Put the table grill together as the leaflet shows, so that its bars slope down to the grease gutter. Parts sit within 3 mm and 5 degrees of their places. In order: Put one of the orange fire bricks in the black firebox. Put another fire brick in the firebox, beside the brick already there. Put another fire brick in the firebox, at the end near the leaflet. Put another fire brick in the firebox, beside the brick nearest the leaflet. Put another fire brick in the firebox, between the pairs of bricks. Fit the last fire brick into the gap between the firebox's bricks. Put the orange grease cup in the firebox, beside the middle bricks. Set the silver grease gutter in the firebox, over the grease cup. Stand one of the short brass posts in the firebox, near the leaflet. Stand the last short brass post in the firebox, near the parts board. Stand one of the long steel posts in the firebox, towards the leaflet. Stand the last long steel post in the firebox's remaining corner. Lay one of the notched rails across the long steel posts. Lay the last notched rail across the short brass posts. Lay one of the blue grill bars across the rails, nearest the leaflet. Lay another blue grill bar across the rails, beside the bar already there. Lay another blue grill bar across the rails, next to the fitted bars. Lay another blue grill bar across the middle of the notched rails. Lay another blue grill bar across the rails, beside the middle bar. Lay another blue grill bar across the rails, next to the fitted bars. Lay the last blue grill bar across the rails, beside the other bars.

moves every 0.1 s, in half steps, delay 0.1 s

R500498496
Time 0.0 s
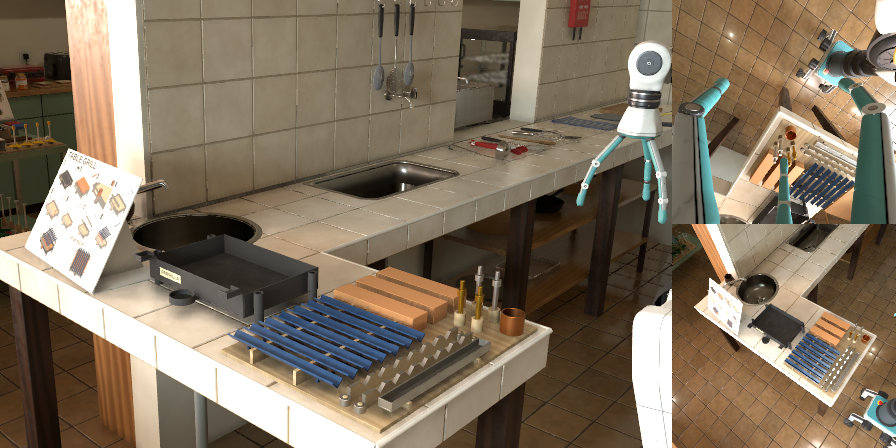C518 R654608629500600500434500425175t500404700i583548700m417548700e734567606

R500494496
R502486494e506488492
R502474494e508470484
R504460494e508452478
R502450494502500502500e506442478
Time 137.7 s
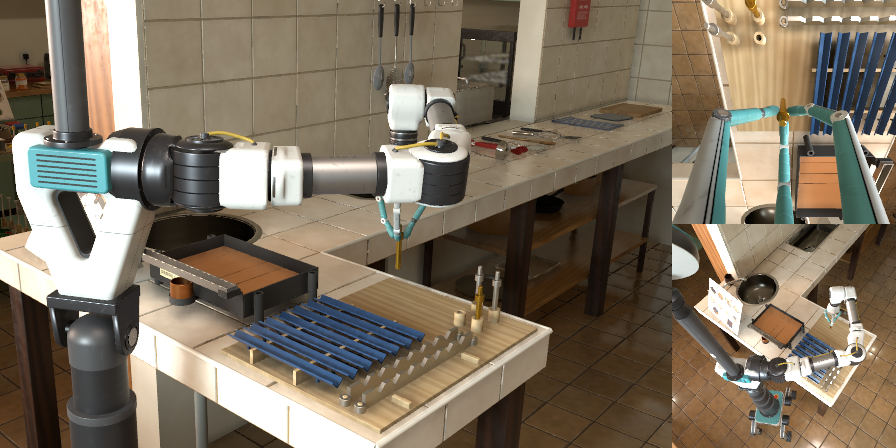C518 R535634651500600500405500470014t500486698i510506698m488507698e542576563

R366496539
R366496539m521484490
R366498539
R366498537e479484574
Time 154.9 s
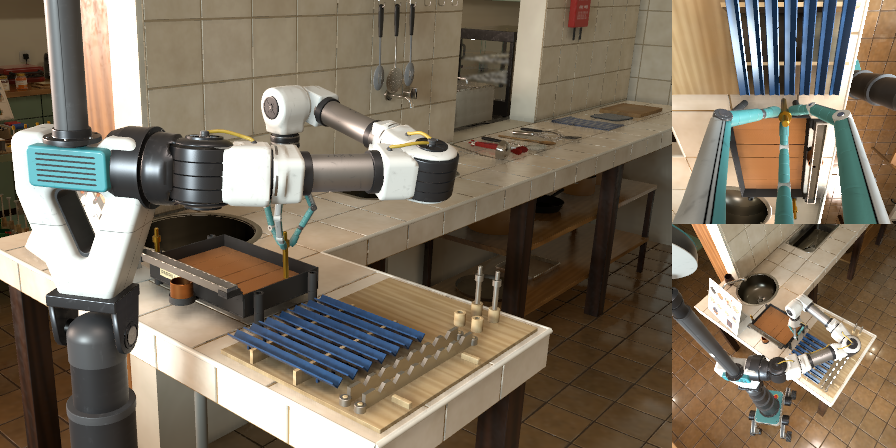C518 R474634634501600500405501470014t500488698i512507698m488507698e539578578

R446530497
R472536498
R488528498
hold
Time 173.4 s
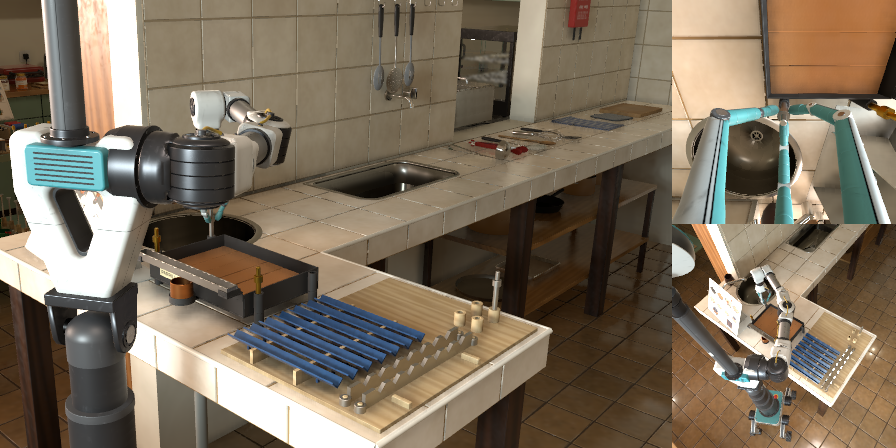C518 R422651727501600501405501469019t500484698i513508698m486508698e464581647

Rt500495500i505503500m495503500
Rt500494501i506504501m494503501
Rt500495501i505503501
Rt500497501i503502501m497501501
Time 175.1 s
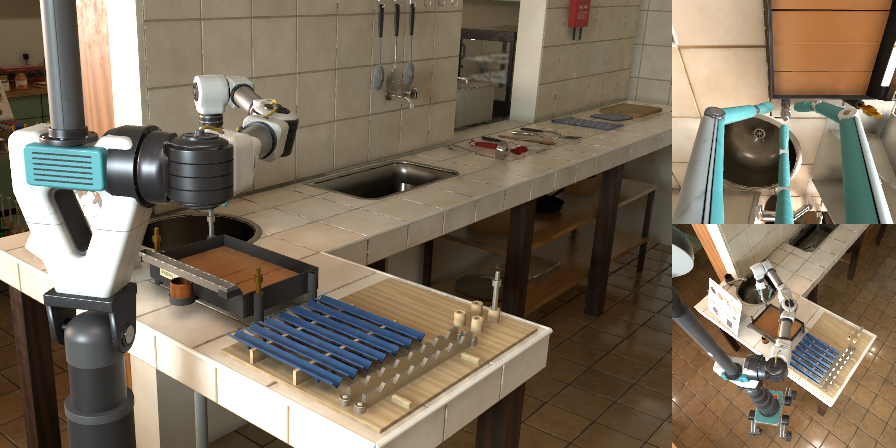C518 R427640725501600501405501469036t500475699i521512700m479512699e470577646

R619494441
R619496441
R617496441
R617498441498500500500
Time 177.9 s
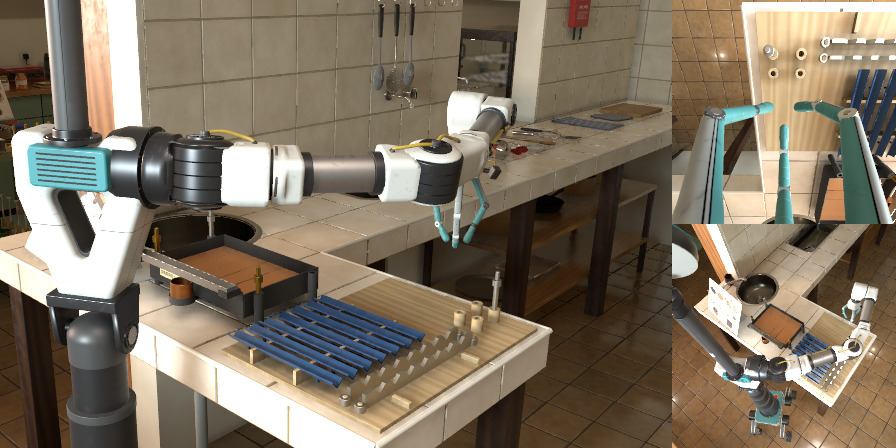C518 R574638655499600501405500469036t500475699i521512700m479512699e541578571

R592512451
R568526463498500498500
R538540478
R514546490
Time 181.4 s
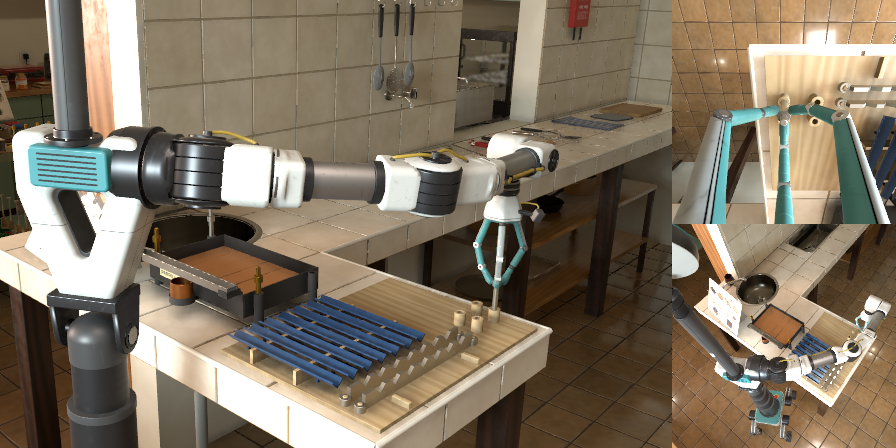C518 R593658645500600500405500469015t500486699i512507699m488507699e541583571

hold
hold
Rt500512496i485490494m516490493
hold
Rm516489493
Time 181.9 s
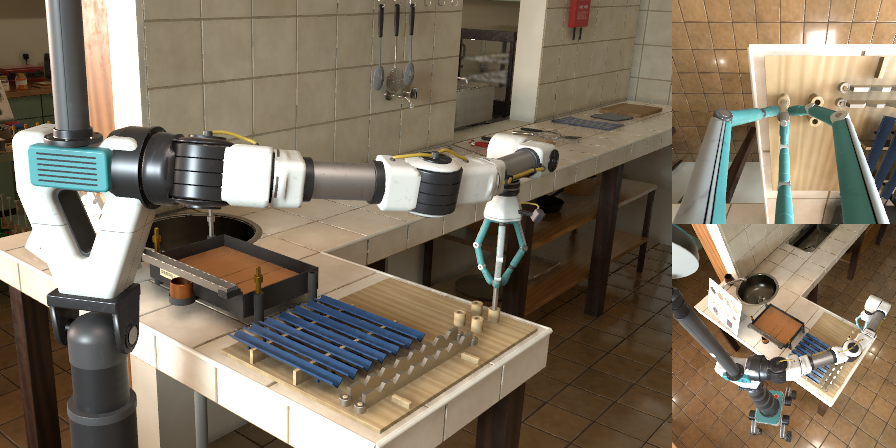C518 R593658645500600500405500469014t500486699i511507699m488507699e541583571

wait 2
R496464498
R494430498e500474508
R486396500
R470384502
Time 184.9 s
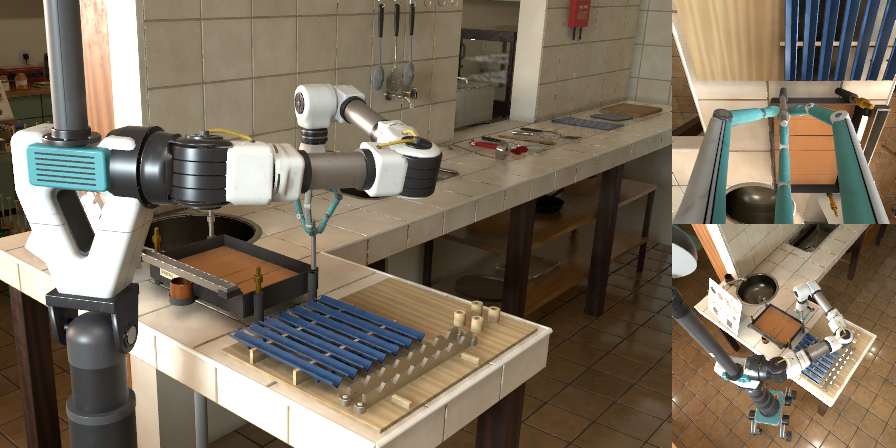C518 R491637665500600500405500469014t500486698i511507699m488507699e535581590

hold
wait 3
R496504500502500502500e504498490
R498512500502500504500e506500486
R498516498
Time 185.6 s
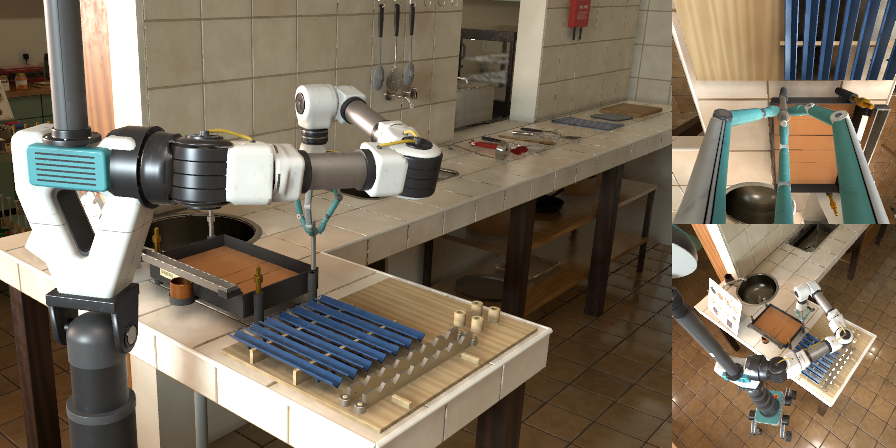C518 R491637665500600500405500469014t500486698i511507699m488507699e535581590

R498516498
R496510498
hold
hold
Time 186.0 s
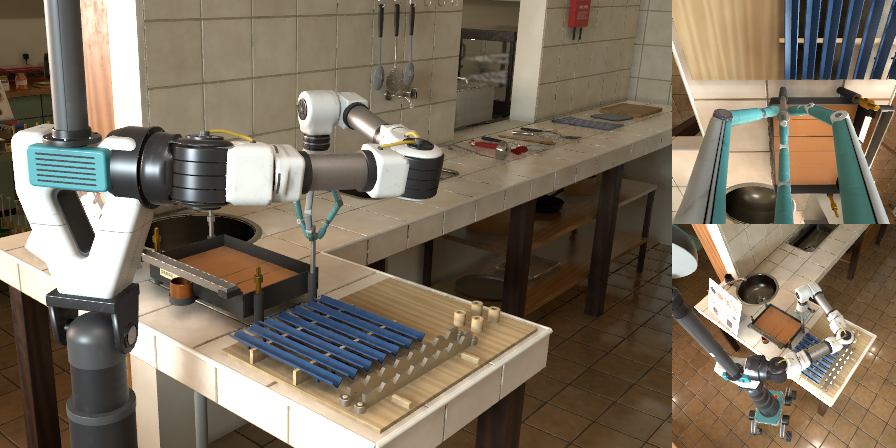C518 R491641665498600501405498469014t500486698i511507699m488507699e535581589

hold
R498522498
R498544500
R498554498
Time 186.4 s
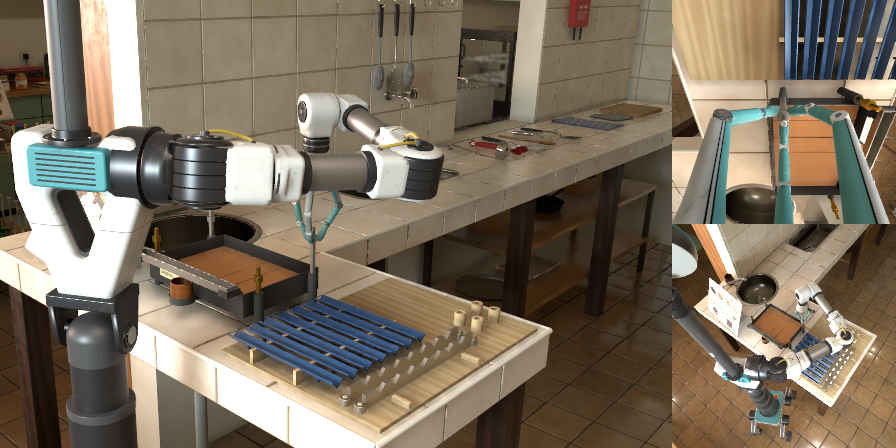C518 R490643665498600501405498469014t500486698i511507699m488507699e535582589

R498542498
R496524498
Rm523483488
hold
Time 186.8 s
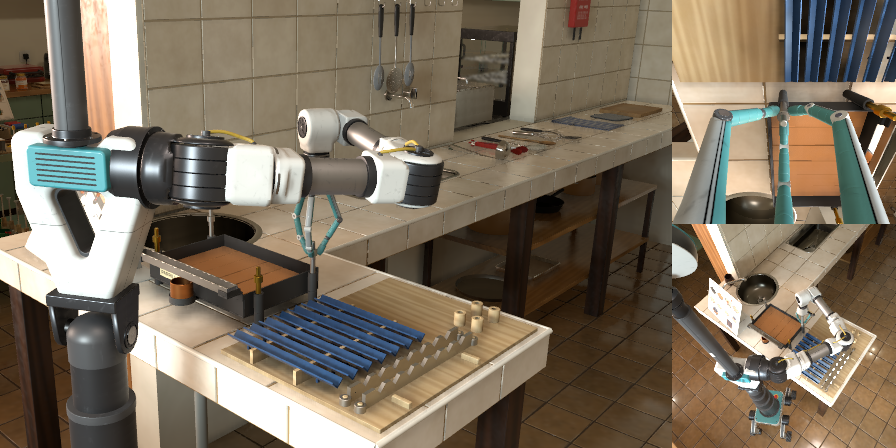C518 R491650665498600500405498469014t500486699i511507699m488507699e536585588

hold
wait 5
R498498500t500509498i489493496m512492495
Rt500501500i500500501m500500501
Rt500499500i501500500m499500500
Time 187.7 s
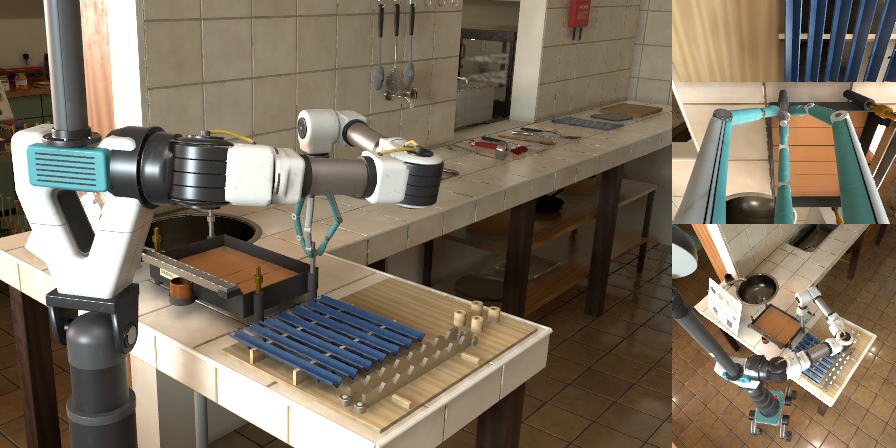C518 R491651665498600501405498469015t500485699i511507699m487507699e536585588

R498498498t500499500i501501500m499501500
Rt500498499i501501499m499500499
Rt500498499i502501499m498501499
Rt500492500i508504500m494504500
Rt500493501
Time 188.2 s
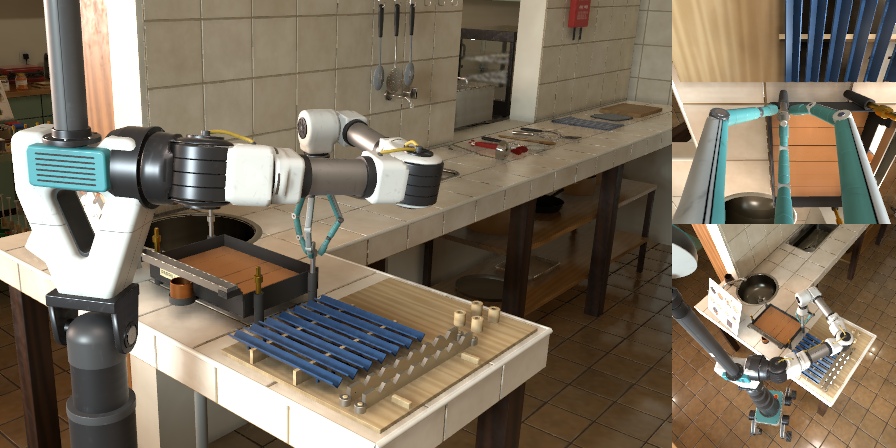C518 R491651665498600501405498469022t500482698i514509699m484509699e535585588

hold
Rm498501500
hold
hold
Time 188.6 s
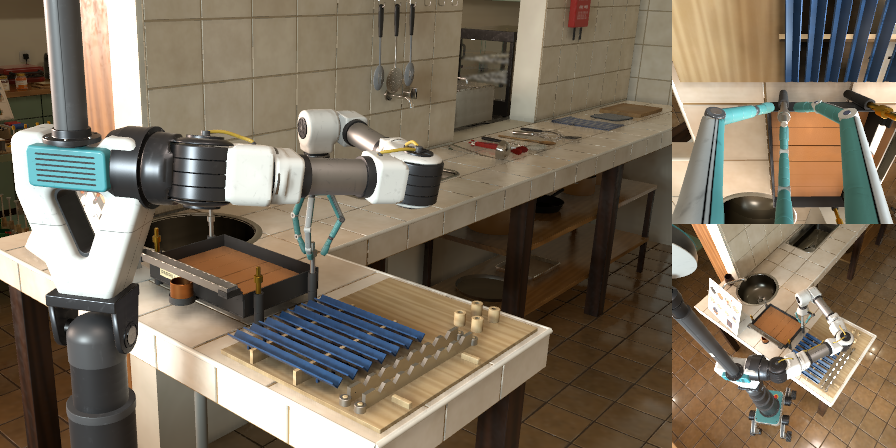C518 R491651665498600501405498469035t500476699i520512699m479512699e536585588

Ri501500500
R496492498
R496464498500498500500
R498432496500494500500
R508410488500484500500
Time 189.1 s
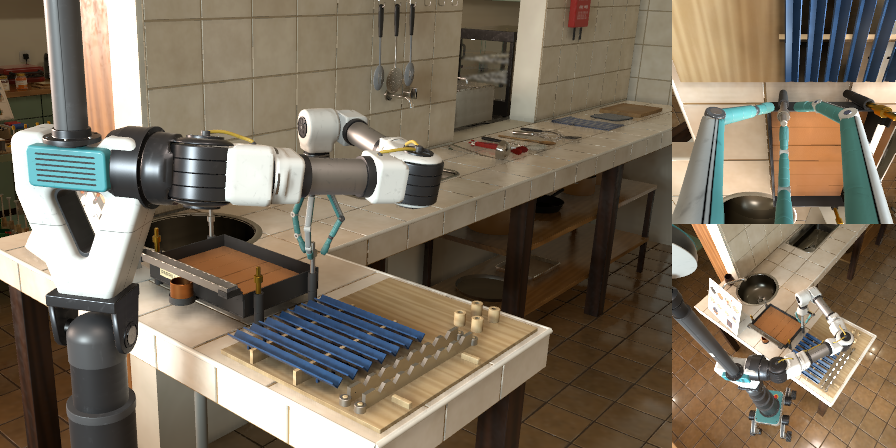C518 R491650665498600501405498469036t500476699i521512699m479512699e536584588

R520412476500474500500t500502500i498499500m502499500
R536438460500464500500t500504500i496498500m504498500
R548468450500458500500t500504500
R555490443500454498500t500504500i496498500m504498500
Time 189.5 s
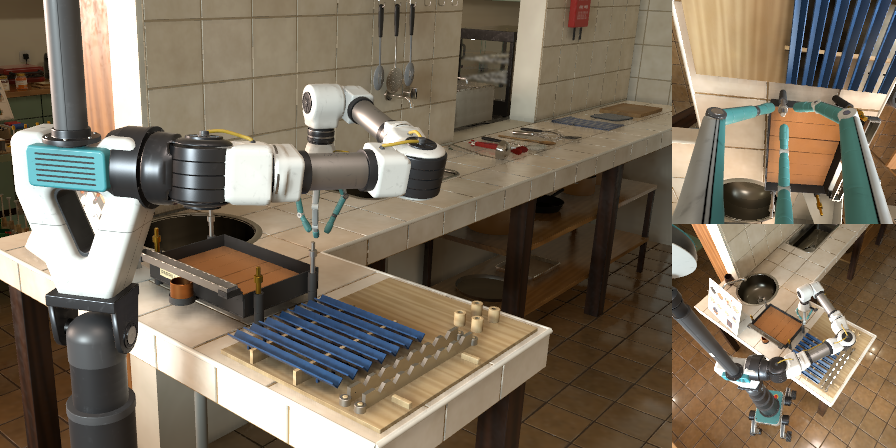C518 R494635662498600501410498457031t500478699i519511699m481511699e537580585

R557498441500452498500i497498499
R557498441500452500500t500508498i490494497m510494497
R557496439500452500500t500501500i498499500m502499500
R555496439500452500500t500507498i492496498m508495497
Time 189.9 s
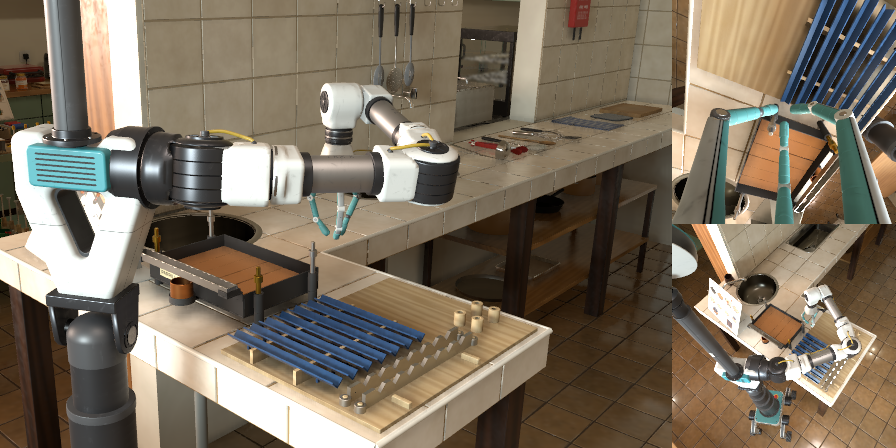C518 R504634652498600501426499433018t500484699i513507698m487508698e541579573

R555498437500452498500t500497501i504503502m496502502
R553498434498452498500
R553498432498452498500i506503502m494503502
R551496430500452500500
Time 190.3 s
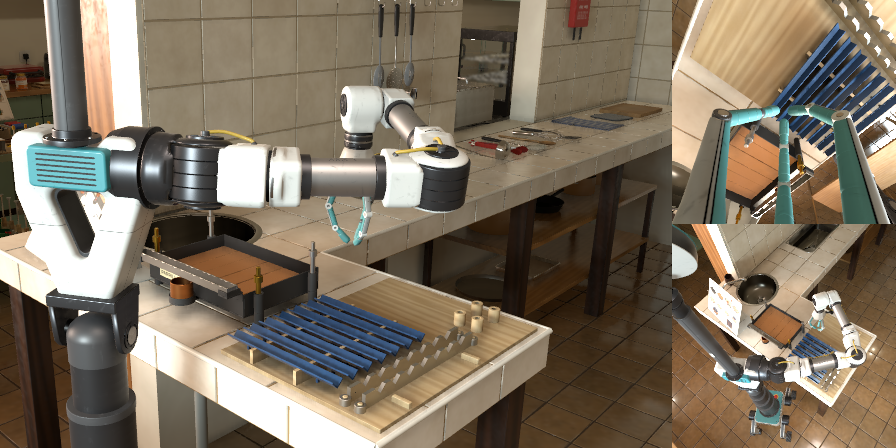C518 R514634642498600500448499415018t500484699i513508699m487508699e543577559

R551496430500452500500
R551496426500452500500
R549498424500452500500
R547498420500452500500
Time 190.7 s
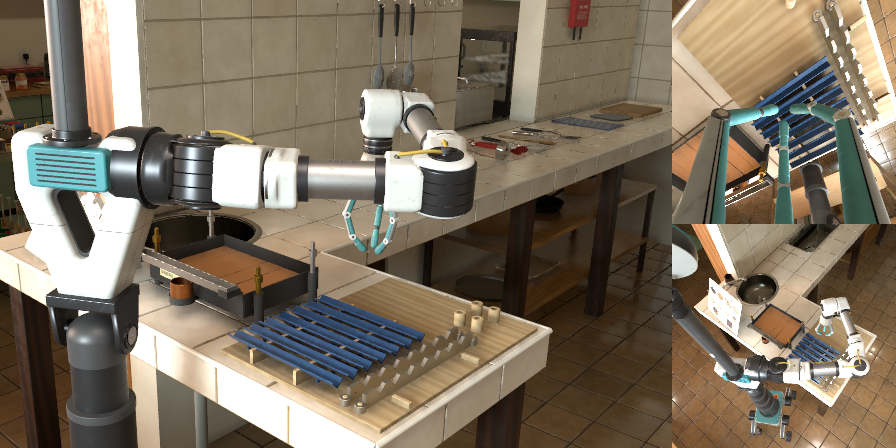C518 R524634629498600500475499403021t500483699i515509699m485509699e543575544

R547498416500454498500
R543498412500452498500e479488402
R543498408500452498500e471486400
R541496404500452500500e467488400
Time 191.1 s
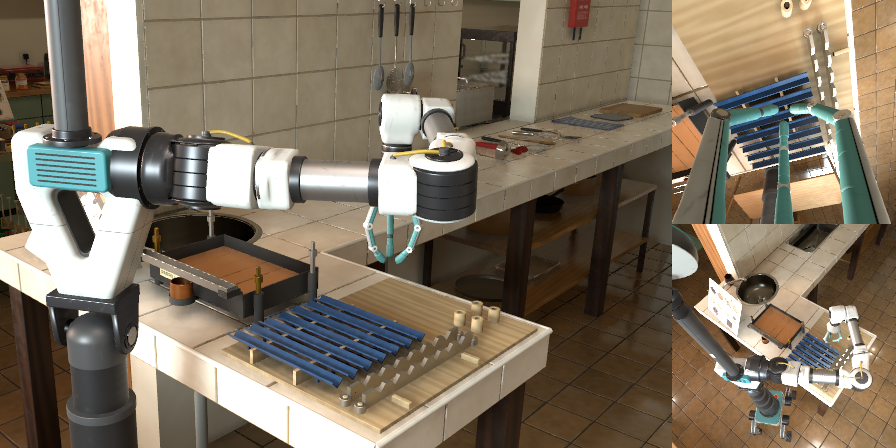C518 R532634615499600499503500400021t500483699i515509699m485509699e540572528

R539498400500452500500
R537502402500452500500
R535512404500452500500
R531528412500452500500
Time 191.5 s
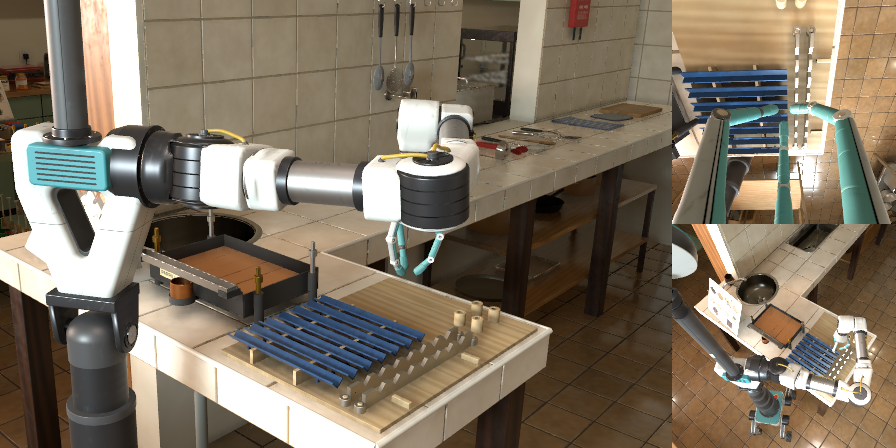C518 R540635599499600500531500405021t500483699i515509699m485509699e533570510

R527550422500452500500
R521578438500454498500e466500448
R516602454500456498500e476504464
R508616474500462498500e492510488
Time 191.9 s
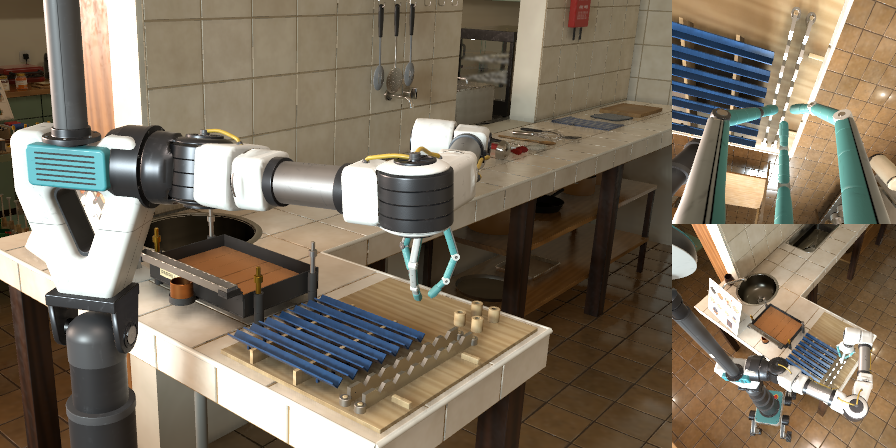C518 R545643585499600500557500418021t500483699i515509699m485509699e526568498

R504616486500468500500e502510502
R500598496502478500500
R498576498502486500500
R496542500
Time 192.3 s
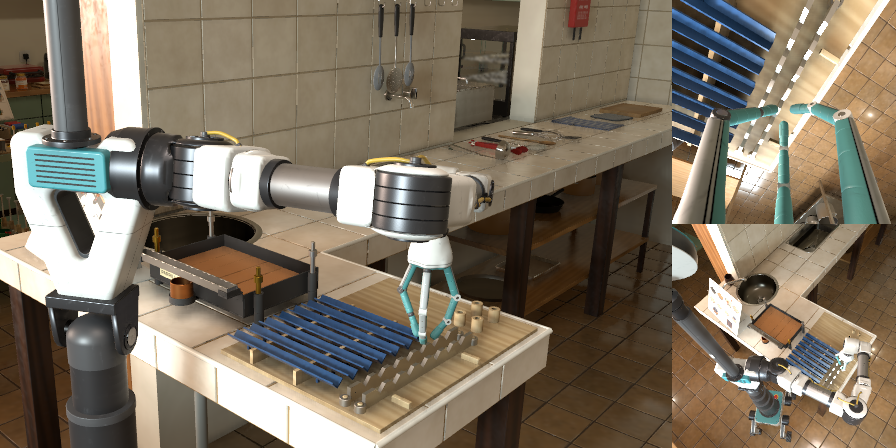C518 R547663581500600500573500431022t500483699i515509699m485509699e525569497

R496518500500498498500
hold
hold
hold
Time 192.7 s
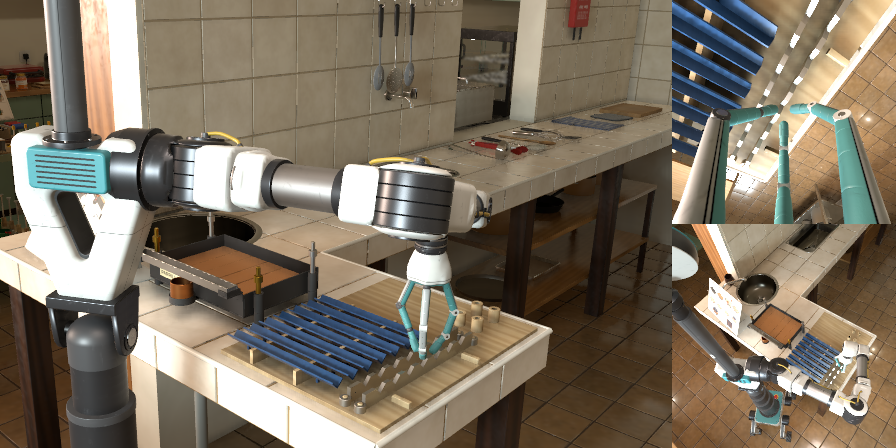C518 R547668581500600500574500433022t500483699i515509699m485509699e526570498

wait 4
R498498502
hold
hold
hold
R498514502
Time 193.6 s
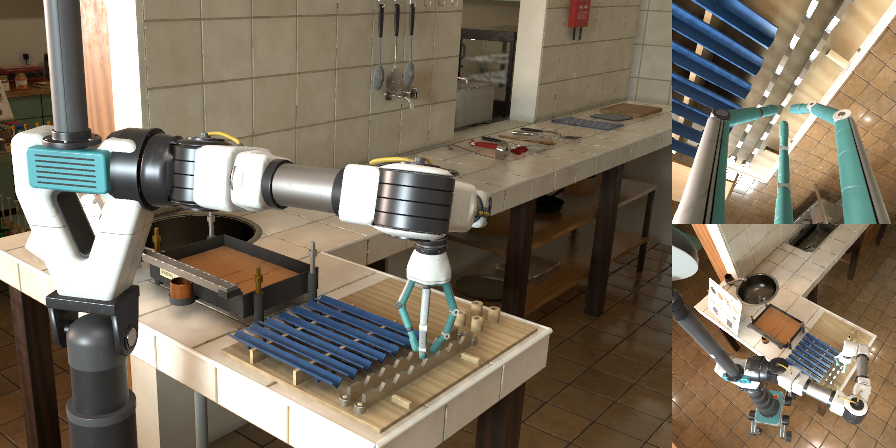C518 R547668581500600500574500433022t500483699i515509699m485509699e526570498

R500530502
R500540502
R500540502
R498538502
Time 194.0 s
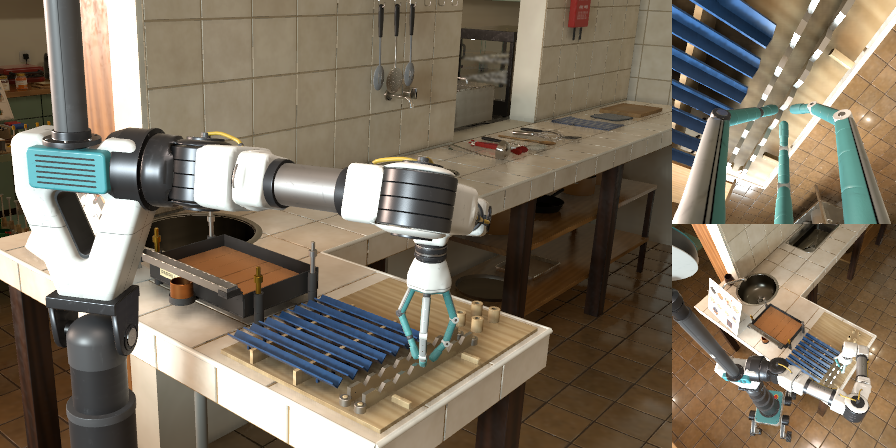C518 R547674582500600500574500433022t500483699i515509699m485509699e527570500

R496536500e508510510
R496524500
R498510500
hold
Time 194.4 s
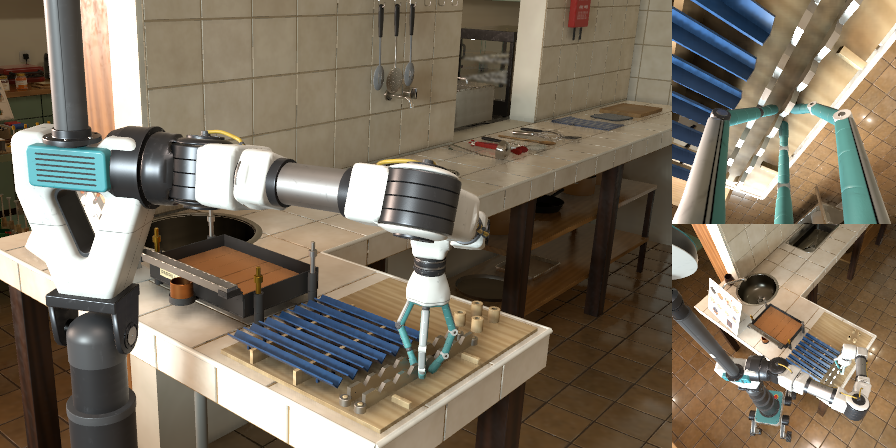C518 R547679582500600500574500433022t500483699i515509699m485509699e529571501

hold
R498498498
Rt500502500i498499500m502499500
Rt500504500i496498500m504498500
R496498498t500504500i496498500m504498500
Rt500504500i496498500m504498500
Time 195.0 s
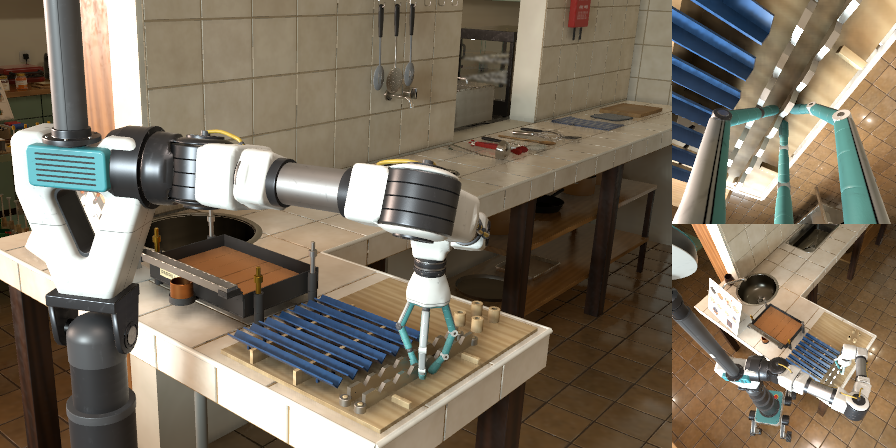C518 R547680581500600500574500433017t500485699i513508699m487508699e528571501

Rt500499500i496498500m504498500
Rt500501500i499499500m501500500
Rt500508497i491495496m508495496
Rt500515494i484490492m516490492
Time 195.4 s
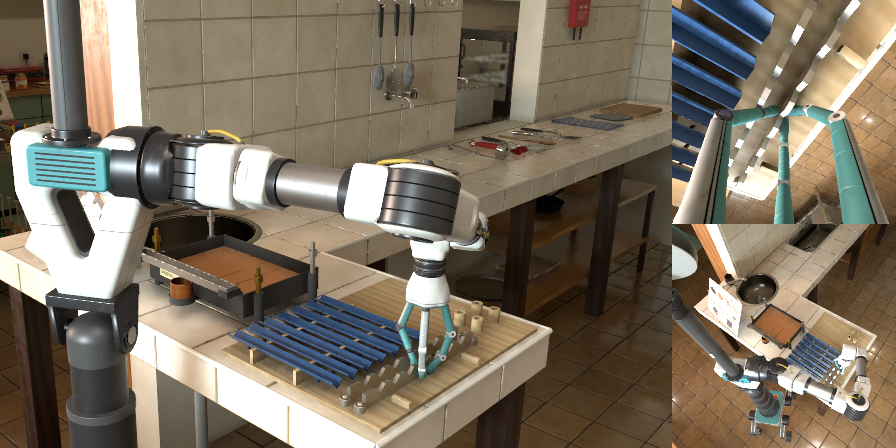C518 R547680581500600500574500433011t500486700i509506700m491506699e528571501

Rt500519493i480488490m520488490
Rt500518493i485489492m516489492
Rt500519493i487488493m512489494
Rt500518493i485489492
Rm512488494
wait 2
R498494500
R496490500i486488492m511487494
R496484500
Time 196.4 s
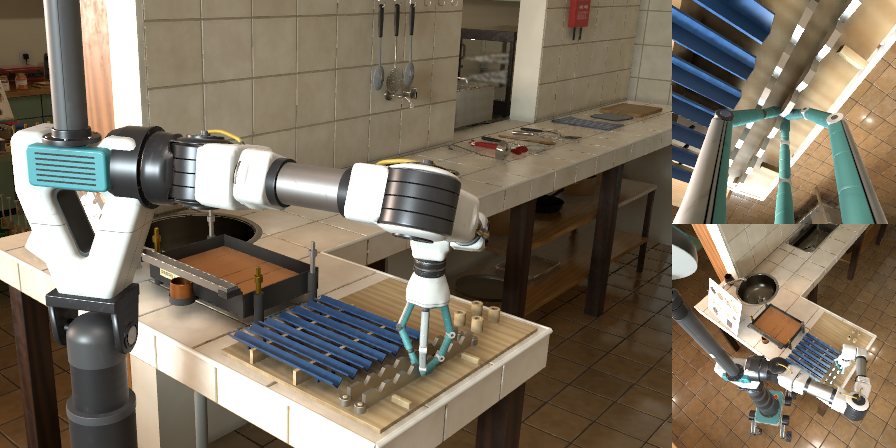C518 R547680581500600500574500433001t500488698i502504697m497504697e528571501

R496478500
R496472500
R496472500
R496468500
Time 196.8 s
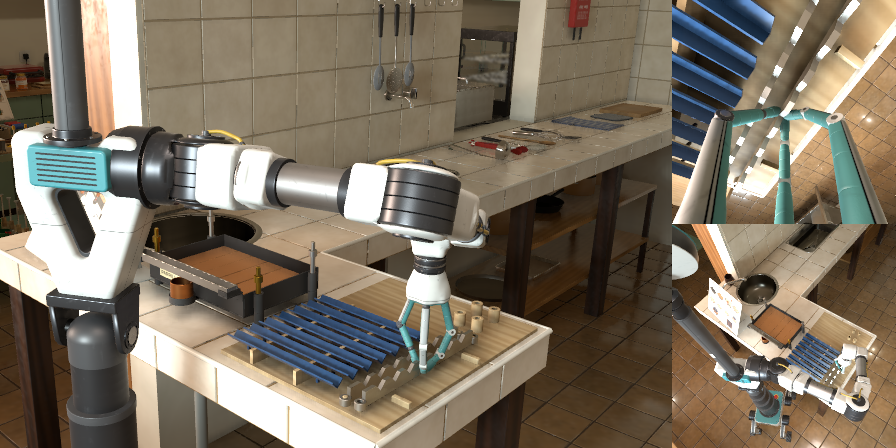C518 R547678581500600500574500433001t500488698i502504696m496504697e528571501

R496470500
R496476500i486489493m511486493
hold
hold
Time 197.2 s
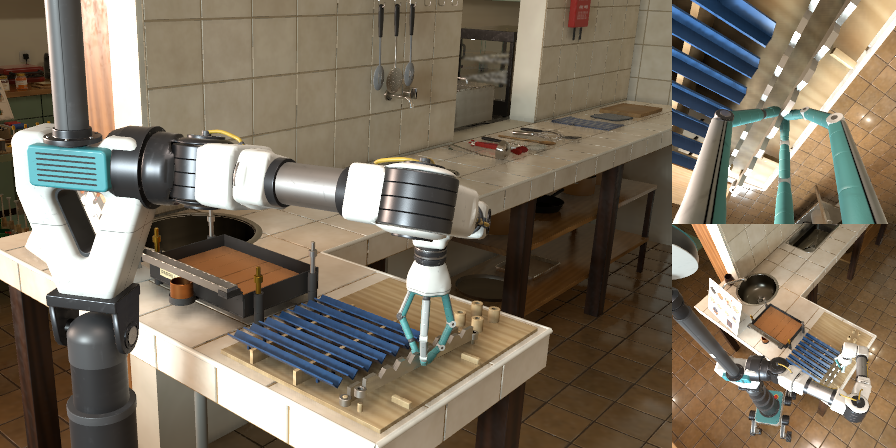C518 R547674581500600500574500433001t500488698i502504696m496503697e527570499

hold
hold
Rm510485493
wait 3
R496492500502502500500
hold
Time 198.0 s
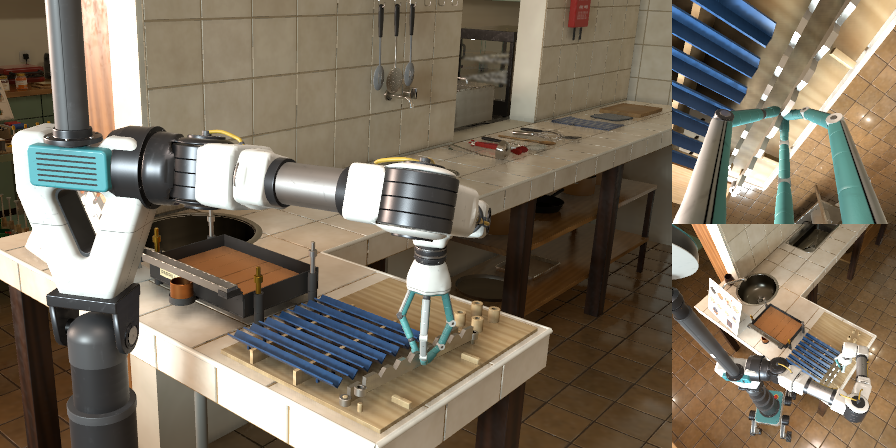C518 R547674581500600500574500433001t500488699i501504697m496503697e527570499

R496492500502500498500
R498494500502500498500
Rm510484493
hold
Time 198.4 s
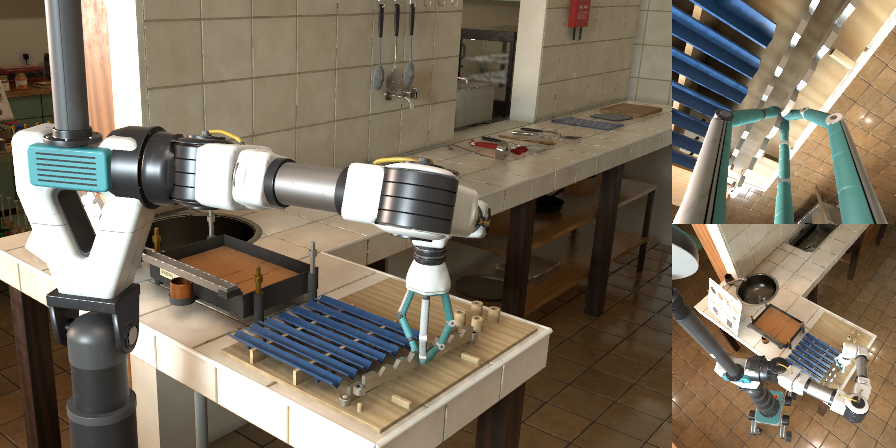C518 R547673582501600501574500433001t500488699i501503696m496503698e527570499

R496492500502500498500
R496492500
hold
hold
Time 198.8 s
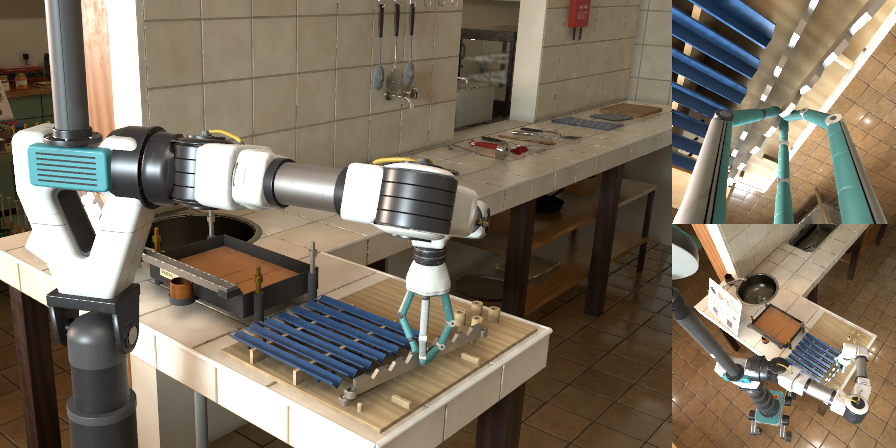C518 R547673582501600502574500433001t500488699i500504696m495502698e526570498

hold
R496480500
R496464500
R496442500e492502490
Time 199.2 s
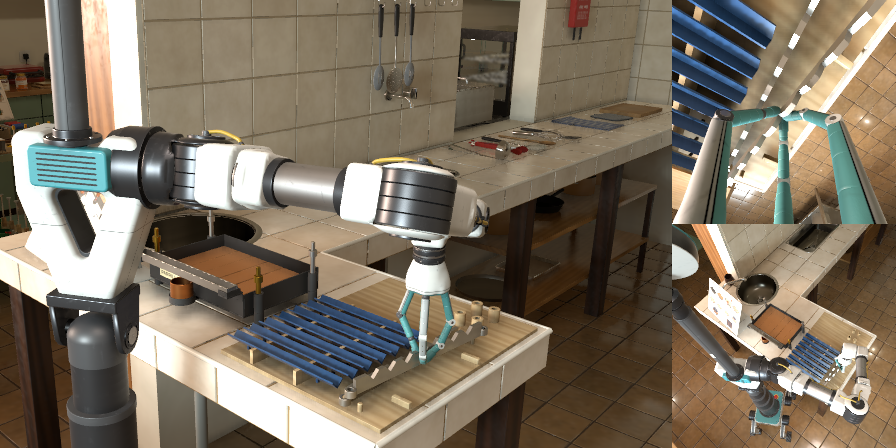C518 R547672582502600502574500433002t500488699i500503696m495502698e526570498

R496426500500498500500e490502488
R494410504500496500500e490502486
R492398508500494500500
R486392518500492500500
